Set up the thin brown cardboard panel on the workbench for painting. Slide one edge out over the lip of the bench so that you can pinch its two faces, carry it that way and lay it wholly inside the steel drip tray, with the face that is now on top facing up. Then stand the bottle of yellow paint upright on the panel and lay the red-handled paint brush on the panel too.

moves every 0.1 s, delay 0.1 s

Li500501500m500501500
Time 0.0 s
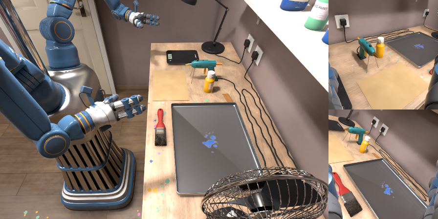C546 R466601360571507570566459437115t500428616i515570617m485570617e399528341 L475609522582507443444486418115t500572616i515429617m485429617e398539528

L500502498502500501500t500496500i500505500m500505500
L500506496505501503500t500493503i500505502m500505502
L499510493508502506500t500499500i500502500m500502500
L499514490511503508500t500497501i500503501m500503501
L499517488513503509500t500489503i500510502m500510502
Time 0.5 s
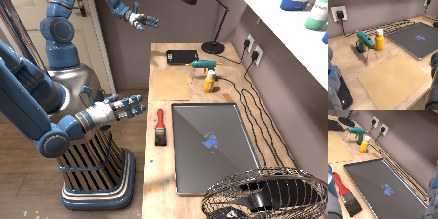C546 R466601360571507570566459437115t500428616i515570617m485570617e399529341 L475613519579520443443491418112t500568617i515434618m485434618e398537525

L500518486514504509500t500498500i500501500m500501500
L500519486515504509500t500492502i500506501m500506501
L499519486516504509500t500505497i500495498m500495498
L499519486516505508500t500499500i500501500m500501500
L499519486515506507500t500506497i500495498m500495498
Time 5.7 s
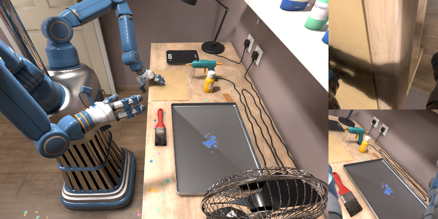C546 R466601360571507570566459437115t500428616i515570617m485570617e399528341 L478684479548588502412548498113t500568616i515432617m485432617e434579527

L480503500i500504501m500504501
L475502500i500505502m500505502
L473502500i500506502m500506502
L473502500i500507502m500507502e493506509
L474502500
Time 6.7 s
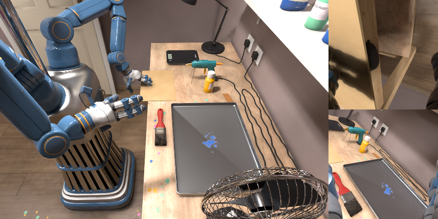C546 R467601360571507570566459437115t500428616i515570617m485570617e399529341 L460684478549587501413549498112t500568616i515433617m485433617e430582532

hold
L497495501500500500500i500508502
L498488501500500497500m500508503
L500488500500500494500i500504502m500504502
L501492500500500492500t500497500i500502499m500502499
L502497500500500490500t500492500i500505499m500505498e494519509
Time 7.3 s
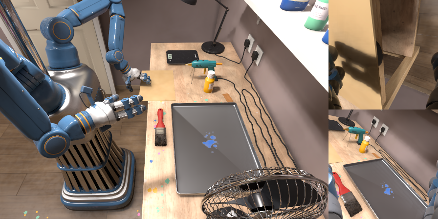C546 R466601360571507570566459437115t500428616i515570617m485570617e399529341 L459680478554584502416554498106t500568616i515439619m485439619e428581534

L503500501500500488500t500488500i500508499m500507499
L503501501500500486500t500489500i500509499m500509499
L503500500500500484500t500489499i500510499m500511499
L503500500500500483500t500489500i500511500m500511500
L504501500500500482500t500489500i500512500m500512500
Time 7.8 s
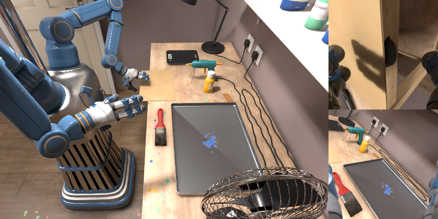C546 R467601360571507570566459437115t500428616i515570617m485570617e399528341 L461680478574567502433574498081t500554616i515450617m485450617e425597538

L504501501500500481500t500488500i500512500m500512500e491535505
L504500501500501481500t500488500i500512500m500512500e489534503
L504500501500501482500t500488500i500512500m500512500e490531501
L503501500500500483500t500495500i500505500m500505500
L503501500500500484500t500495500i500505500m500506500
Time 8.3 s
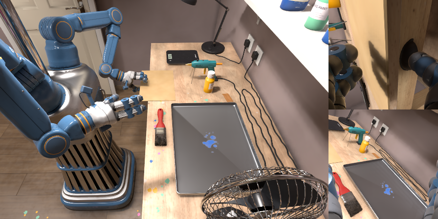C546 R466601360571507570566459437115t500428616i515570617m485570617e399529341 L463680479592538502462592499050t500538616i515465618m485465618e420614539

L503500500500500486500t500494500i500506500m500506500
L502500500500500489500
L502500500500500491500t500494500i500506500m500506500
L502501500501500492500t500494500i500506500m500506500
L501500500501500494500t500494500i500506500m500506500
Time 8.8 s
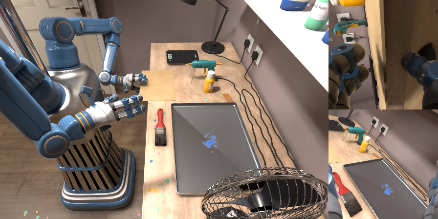C546 R466601360571507570566459437115t500428616i515570617m485570617e399529341 L465681479599517502483599499037t500531616i515472618m485472618e419623537

L500500500500500497500t500494500i500506500m500506500
L500500500t500494500i500506500m500506500
Lt500494500i500506500m500506500
Lt500494499i500506499m500506499
Lt500494499i500506499m500507499
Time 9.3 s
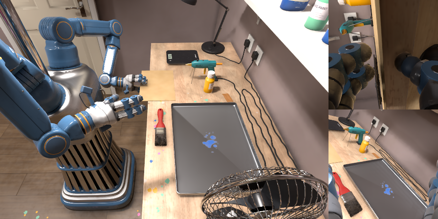C546 R466601360571507570566459437115t500428616i515570617m485570617e399529341 L465681479599513502487599500021t500523616i515479618m485479618e418624537

Lt500494500i500506500m500506500
Lt500495500i500505500m500505500
Lt500495500i500506502m500507503
Lt500495500i500507502m500507502
Lt500495500i500508501m500505501
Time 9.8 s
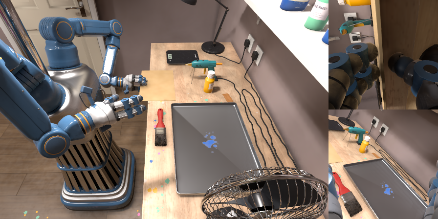C546 R466601360571507570566459437115t500428616i515570617m485570617e399529341 L465681479599513502487599500008t500516616i515486619m485486620e418624537

Lt500495500i500502498m500501496
Lt500495500
Lt500496497i500506497m500506497
Lt500489491i500514494m500514494
Lt500483485i500522489m500522490
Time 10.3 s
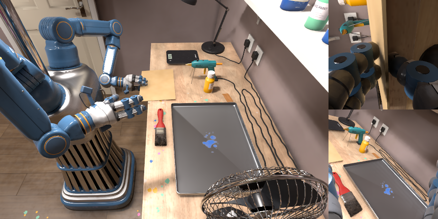C546 R467601360571507570566459437115t500428616i515570617m485570617e399529341 L465681479599513502487599500001t500511616i515488620m485488620e418624537

Lt500481483i500522486m500522487
Lt500481484
Li500519487
Lm500519488
L500503500500501501500
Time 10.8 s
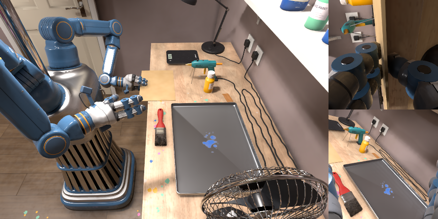C546 R466601360571507570566459437115t500428616i515570617m485570617e399529341 L465680479599511502489599500000t500511615i515491620m485491620e418624537

hold
hold
L503493501
L507482501
L511469500
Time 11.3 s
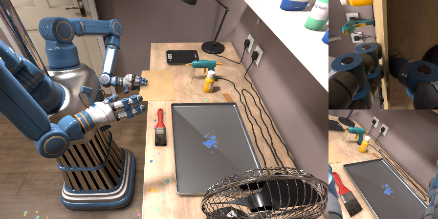C546 R466601360571507570566459437115t500428616i515570617m485570617e399529341 L466678479599512502488599500000t500511615i515492620m485492620e419621538

L512460499
L514454498
L516453493
L517463479
L518476464500500499500e523504480
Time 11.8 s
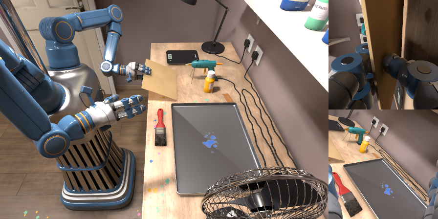C546 R466601360571507570566459437115t500428616i515570617m485570617e399529341 L474655477599513501487599500000t500510614i515491620m485492620e425603538

L518487455500499499500
L518494452
L517496450500500499500
L516496450
L517496451e523517459
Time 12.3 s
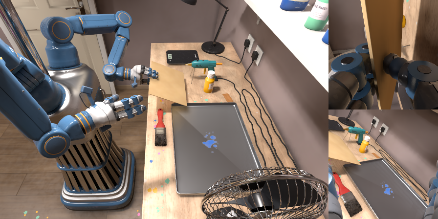C546 R467601360571507570566459437115t500428616i515570617m485570617e399528341 L484650451599511502489599500000t500510614i515491620m485492620e442613518

L519497452e519516459
L521498453
L522498453500500500500
L524499454
L526500455499500501500e509507460
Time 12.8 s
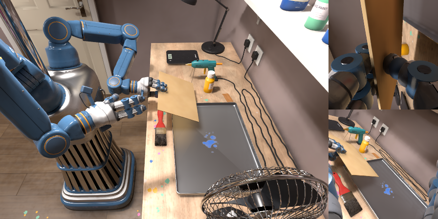C546 R467601360571507570566459437115t500428616i515570617m485570617e399528341 L496649425599511503489599500000t500510614i515491620m485492620e451618494

L528502457499500502500e507505461
L530503459500500502500e505503461
L532503460500500502500e503502461
L534504462500501502500e502500461
L533505466500501502500e500500464
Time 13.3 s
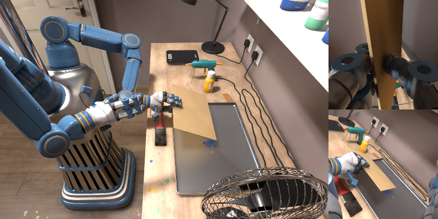C546 R467601360571507570566459437115t500428616i515570617m485570617e399528341 L513650402599515504485599499000t500510614i515491620m485492620e454620472

L530504470500501502500e498500467
L524503477500501502500e497501474
L518502485e498499481
L509501493
hold
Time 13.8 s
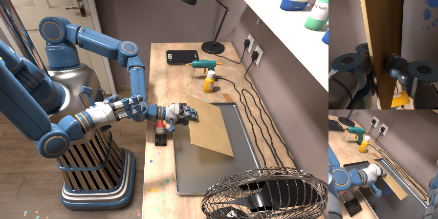C546 R467601360571507570566459437115t500428616i515570617m485570617e399529341 L526653389598518503482598499000t500510614i515491620m485492620e453620459

L501499501500500501500
hold
hold
L502509501t500483486i500519487e499501498
L505518501e498499494
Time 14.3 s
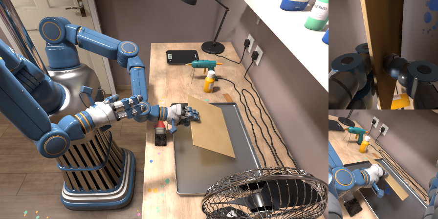C546 R467601360571507570566459437115t500428616i515570617m485570617e399529341 L527653389598519503481598499000t500510614i515491620m485492620e453620458

L506521500500500501500e498500490
L505518499500500502500t500487490i500515491m500515491e498501492
L502512500500500505500t500495497i500505497m500505497e500498496
L500504500500500507500t500501500i500499499m500499500e501496502
L500501500500500508500t500501500i500496499m500498497
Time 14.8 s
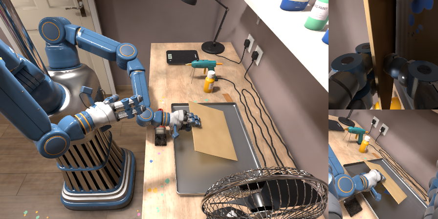C546 R467601360571507570566459437115t500428616i515570617m485570617e399528341 L529662389597524503476597499000t500511615i515491620m485491620e453620455

L499501501500500508500t500500499i500500499m500500499
L499501500500500508500t500500499i500499498m500499497
L499501500499500509500t500502500i500498497m500497498
L500501500499500509500t500509500i500489498m500491496
L500501500500500508500t500506501i500494498m500493498
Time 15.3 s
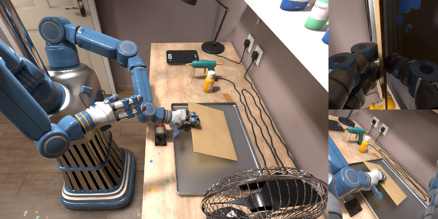C546 R467601360571507570566459437115t500428616i515570617m485570617e399529341 L529663389592539503461592498002t500513614i515488617m485488618e454617457

L500502500500500508500t500510501i500491500m500491500
L500502500500500508500t500504501i500496500m500496501
L501502500500500508500t500508501i500492501m500492501
L501502500500500508500t500504501i500496501m500496501
L501502500500500508500t500509501i500491501m500491501
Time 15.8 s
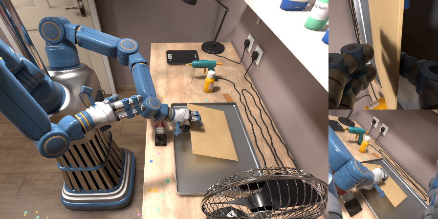C546 R467601360571507570566459437115t500428616i515570617m485570617e399529341 L530664389585553503447585498022t500523616i515479617m485479617e454615456

L501502500500500508500t500503500i500497500m500497500
L501502500500500508500t500507500i500493500m500493500
L501503500499500509500t500501500i500498500m500498500
L501503500499500509500t500506500i500493500m500493500
L501503500500500508500t500502500i500498500m500497500
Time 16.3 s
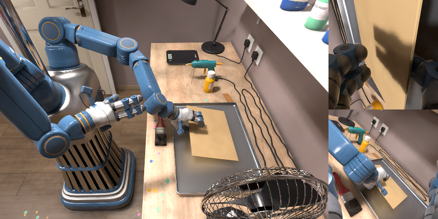C546 R467601360571507570566459437115t500428616i515570617m485570617e399529341 L530666389575566502434575498035t500530616i515472617m485472617e454613455

L497503500500500508500t500507500i500493500m500493500
L492503500500500507500t500502499i500498500m500498500
L491501500500500504500t500507499i500493500m500493500
L491499501t500502500i500498500m500498500e501503505
L492497500t500507500i500493500m500493500
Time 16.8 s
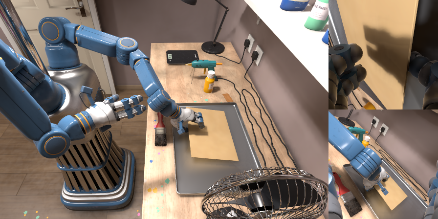C546 R467601360571507570566459437115t500428616i515570617m485570617e399529341 L528667389567574502426567498047t500536616i515466617m485466617e454613455

L492497500t500502500i500497500m500497500
L492497500t500507500i500492500m500492500
L492498500t500511500i500488500m500489500
L495499500t500511500i500488500m500488500
L498499500m500491500
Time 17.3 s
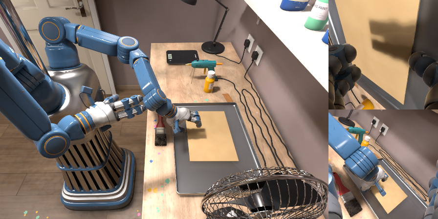C546 R467601360571507570566459437115t500428616i515570617m485570617e399529341 L524666389567574502426567498065t500545616i515457618m485457618e455613457

hold
hold
L500489500t500503500i500497500m500497500
L500479501
L500472507496497500500
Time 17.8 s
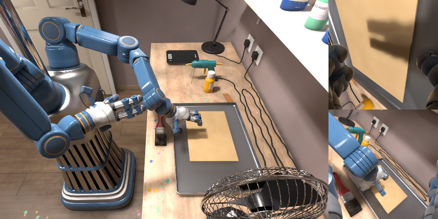C546 R467601360571507570566459437115t500428616i515570617m485570617e399529341 L524663389568574502426568498079t500551616i515450618m485450618e455610458

L501472514492493499500e504493520
L502481520490489497500
L502491523488488496500
L503497524488487496500
L503498525488487496500
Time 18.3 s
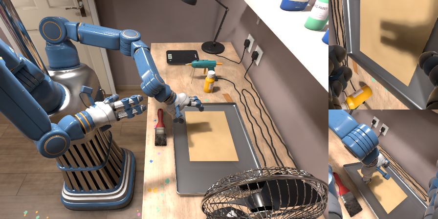C546 R467601360571507570566459437115t500428616i515570617m485570617e399528341 L524653399571571501432568474081t500553616i515449618m485449618e456610471

L502498525487487496500e498512524
L502498525487487496500e496515524
L502499524488487496500
L502499524488488496500
L502499524488488496500
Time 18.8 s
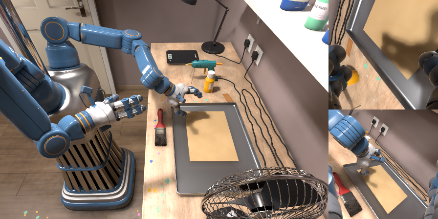C546 R467601360571507570566459437115t500428616i515570617m485570617e399529341 L525652412576565503448563443081t500553616i515449618m485449618e454616483

L502499525488487496500
L502499525488487496500e493514517
L502498524488487496500e492515516
L502498524488487496500e492513515
L502498524487487496500e491513515
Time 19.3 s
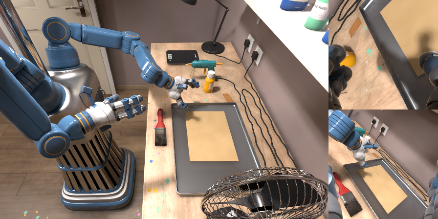C546 R467601360571507570566459437115t500428616i515570617m485570617e399529341 L526651426579561507469550419081t500553616i515449618m485449618e450623493

L502499524487488496500
L502499525488488496500e493505515
L503498525488487496500e495499515
L503498524488487496500
L502499524488487496500
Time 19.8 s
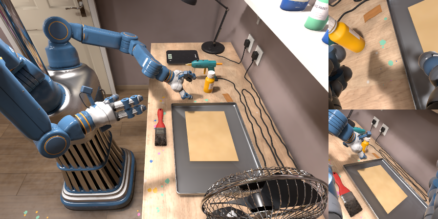C546 R467601360571507570566459437115t500428616i515570617m485570617e399528341 L528651439582556513494530405081t500553616i515449618m485449618e446627501

L503500525488487496500
L506501527488488496500e494502513
L510502529488488496500e495498514
L517506531489489497500
L522509530492491498500
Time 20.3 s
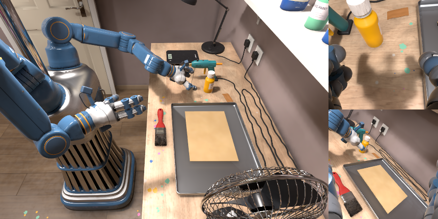C546 R466601360571507570566459437115t500428616i515570617m485570617e399529341 L531651454582554519519506402081t500553616i515449618m485449618e442629507

L520510523496495498500
L516508514
L509504507499500500500
hold
hold
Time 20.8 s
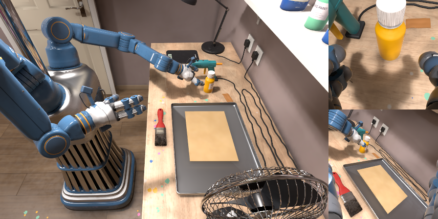C546 R467601360571507570566459437115t500428616i515570617m485570617e399529341 L540656463582554521525500403081t500553616i515449618m485449618e442629508

L499500500
L501501500t500498500i500502500m500502500
L508505500t500499500i500501500m500501500
L517510501t500494500i500505500m500505500
L524514501t500497500i500503500m500503500e506502484
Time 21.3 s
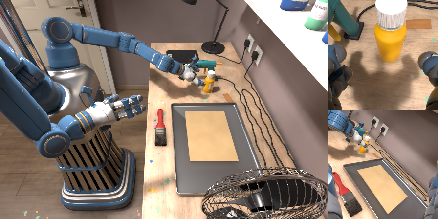C546 R466601360571507570566459437115t500428616i515570617m485570617e399529341 L544658464582554521525500403079t500551616i515450618m485450618e443629505

L526516502501501499500t500495500i500504500m500504500e507503481
L523514501t500499500i500501500m500501500
L518511501t500496500i500503500m500503500
L510505501t500498500i500502500m500502500
L503502500t500495500i500505500m500505500
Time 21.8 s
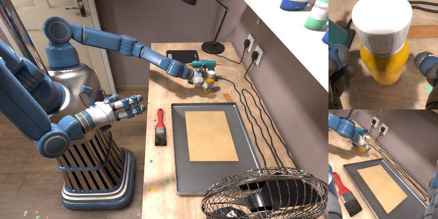C546 R467601360571507570566459437115t500428616i515570617m485570617e399528341 L555665465582553521524501403070t500547616i515454618m485454618e447629497

Lt500495500i500505500
Lt500495500i500505500m500505500
L500499500t500495500i500505500m500505500
Lt500495500i500505500m500505500
Lt500495500i500505500m500505500
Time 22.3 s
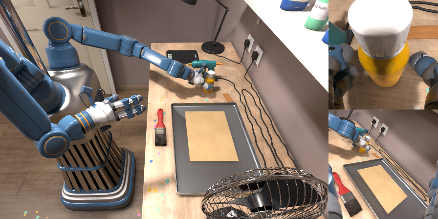C546 R467601360571507570566459437115t500428616i515570617m485570617e399528341 L555665464582553521524501403058t500540616i515460618m485460618e447629497

Lt500495500i500505500m500505500
Lt500495500i500505500m500505500
Lt500494500i500506500m500506500
Lt500494500i500506500m500506500
Lt500494500i500506500m500506500
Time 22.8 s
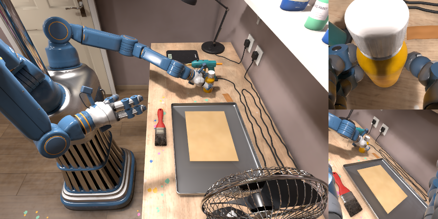C546 R467601360571507570566459437115t500428616i515570617m485570617e399528341 L555665464582553521524501403045t500534616i515466618m485466618e447629497

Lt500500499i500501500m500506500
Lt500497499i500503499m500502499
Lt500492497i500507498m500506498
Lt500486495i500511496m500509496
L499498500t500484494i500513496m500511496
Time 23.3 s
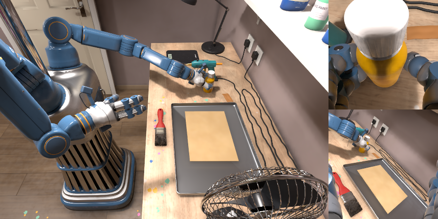C546 R467601360571507570566459437115t500428616i515570617m485570617e399528341 L555665464582553521524501403042t500532616i515467618m485469618e447629497

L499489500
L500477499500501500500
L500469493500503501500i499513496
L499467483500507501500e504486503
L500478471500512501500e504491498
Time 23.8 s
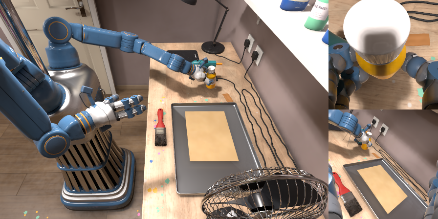C546 R467601360571507570566459437115t500428616i515570617m485570617e399528341 L555653461583554516519501402038t500530615i517467618m484472616e448623499

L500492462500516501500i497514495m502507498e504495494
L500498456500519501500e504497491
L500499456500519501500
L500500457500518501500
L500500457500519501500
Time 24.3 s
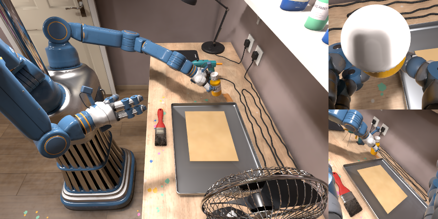C546 R467601360571507570566459437115t500428616i515570617m485570617e399528341 L556651438582556489486501401038t500530615i517466618m484473617e451620493

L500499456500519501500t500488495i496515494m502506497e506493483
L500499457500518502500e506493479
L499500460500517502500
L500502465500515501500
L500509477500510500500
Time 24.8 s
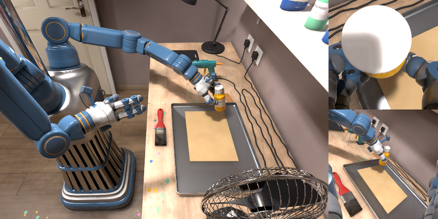C546 R467601360571507570566459437115t500428616i515570617m485570617e399529341 L556652416572558463454500411038t500530615i517467617m484472616e455616482

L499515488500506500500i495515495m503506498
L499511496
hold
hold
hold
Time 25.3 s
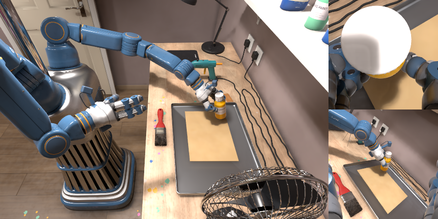C546 R467601360571507570566459437115t500428616i515570617m485570617e399529341 L556656412570558459449500414038t500530615i517467618m484473617e455617479

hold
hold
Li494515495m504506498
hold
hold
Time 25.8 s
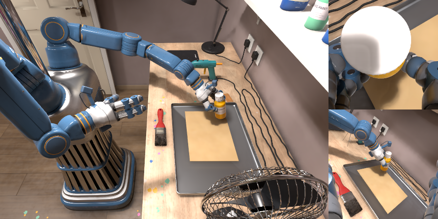C546 R467601360571507570566459437115t500428616i515570617m485570617e399529341 L556656412570558459449500414038t500530615i516466618m485473617e455617479

L499501500501500503500
L498502500503500506500
L497503500506500509500
L497505500507500511500
L497505500506500510500
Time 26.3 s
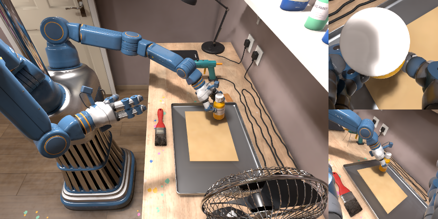C546 R467601360571507570566459437115t500428616i515570617m485570617e399529341 L555658412562570464449500414038t500530615i516466618m485473617e456613472

L497506500505500509500
L498507500504500506500
L498507500502500503500i493515494m504506497
L499504500
hold
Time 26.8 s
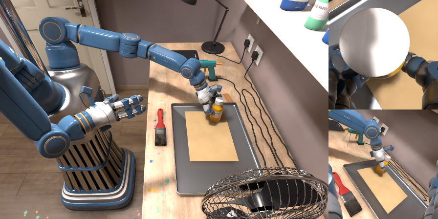C546 R467601360571507570566459437115t500428616i515570617m485570617e399529341 L555662412555577468449500414038t500530615i516466618m485473616e456612464

hold
hold
R501504502497499502500t500504500i500495500m500495500 L500500500
R504508505494498504500t500511500i500489500m500489500 Lt500491497i496512496m502504499
R506511508491498507500t500511500i500489500m500489500 L500501501t500497499i498504499m501501500
